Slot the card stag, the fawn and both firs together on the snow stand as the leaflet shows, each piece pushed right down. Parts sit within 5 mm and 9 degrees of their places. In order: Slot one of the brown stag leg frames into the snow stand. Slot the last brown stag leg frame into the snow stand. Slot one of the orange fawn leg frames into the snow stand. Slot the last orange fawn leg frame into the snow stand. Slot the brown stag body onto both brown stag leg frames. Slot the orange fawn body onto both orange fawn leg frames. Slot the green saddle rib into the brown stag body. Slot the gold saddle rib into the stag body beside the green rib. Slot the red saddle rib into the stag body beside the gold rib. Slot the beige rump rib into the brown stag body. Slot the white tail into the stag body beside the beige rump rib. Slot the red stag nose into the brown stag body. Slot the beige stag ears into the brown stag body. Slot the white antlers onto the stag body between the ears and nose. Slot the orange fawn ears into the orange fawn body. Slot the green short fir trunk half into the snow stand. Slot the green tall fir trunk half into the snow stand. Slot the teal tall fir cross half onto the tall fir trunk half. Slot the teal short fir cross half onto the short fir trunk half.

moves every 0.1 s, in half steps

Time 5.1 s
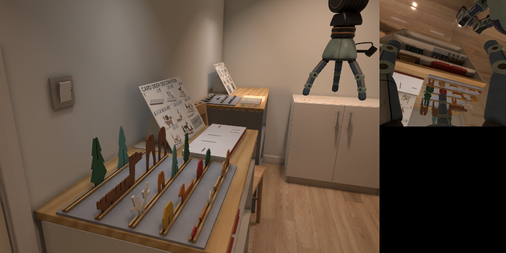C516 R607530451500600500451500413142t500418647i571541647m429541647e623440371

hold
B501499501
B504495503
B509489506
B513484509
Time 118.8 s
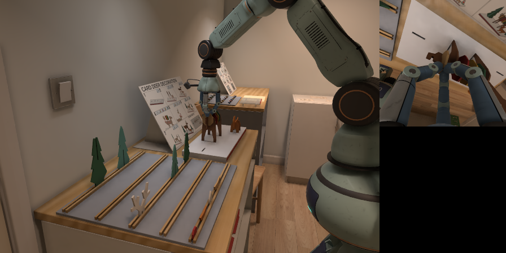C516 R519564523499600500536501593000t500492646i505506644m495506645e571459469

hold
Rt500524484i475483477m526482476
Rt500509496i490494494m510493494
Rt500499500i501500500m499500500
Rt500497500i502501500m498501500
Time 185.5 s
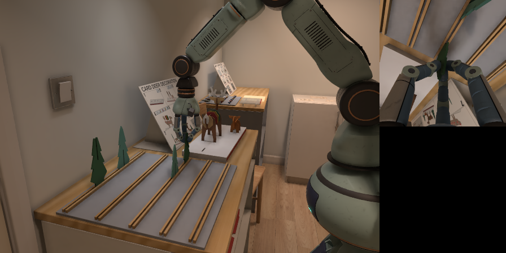C516 R497576481500600500405500531005t500488648i509506647m493505648e560461453

Rt500526483i472483476m528483474
R500498500t500534475i465479465m535478461
R500486500t500532476m533478463
R501472502t500531477
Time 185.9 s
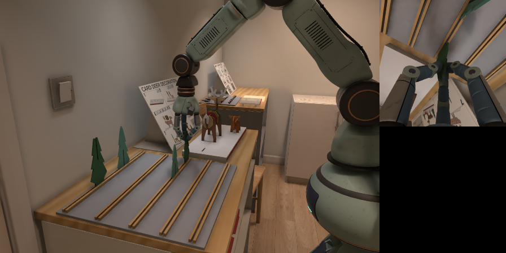C516 R497574481500600500405500532000t500492646i505505644m496505646e560461453

R503454507
R507442516
R514426527
R518414536
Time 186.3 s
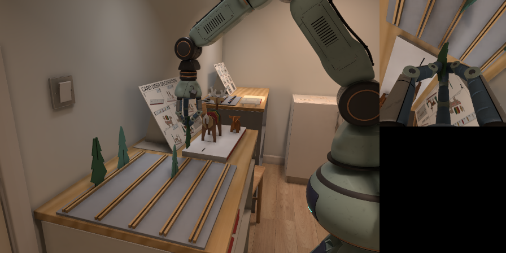C516 R499560485499600500405499531000t500492646i505505644m496505646e566456452

R520410544
R522410549
R525416555
R527416560
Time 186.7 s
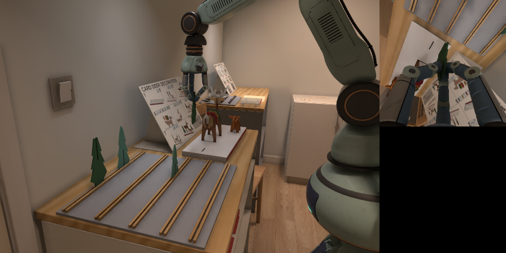C516 R505540496499600500405499531000t500492646i505505644m496505646e574452453

R529424564
R530428568
R531430574
R534436577
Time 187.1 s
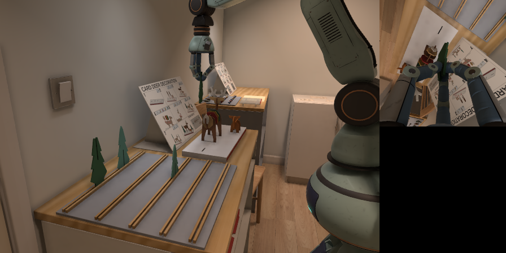C516 R512524512499600500405499531000t500492646i505505644m496505646e577451456

R537446582
R536452585
R536458591
R539468592
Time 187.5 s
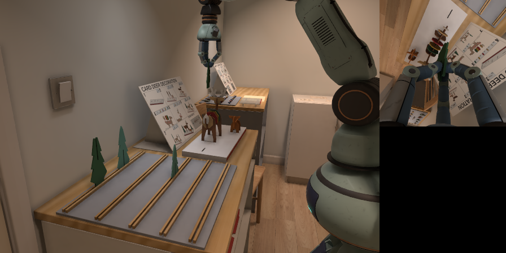C516 R520514530499600499405500531000t500492646i505505644m496505646e577455465

R541478596
R540488598502502499500
R540500598
R539512597502502499500
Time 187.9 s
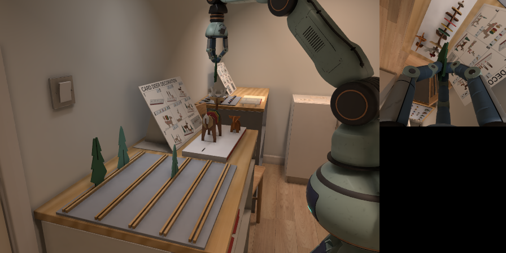C516 R529512552500600500405500532000t500492646i505505644m496505646e576463480

R535528594
R531544589502502499500
R528560582500504500500
R525570574
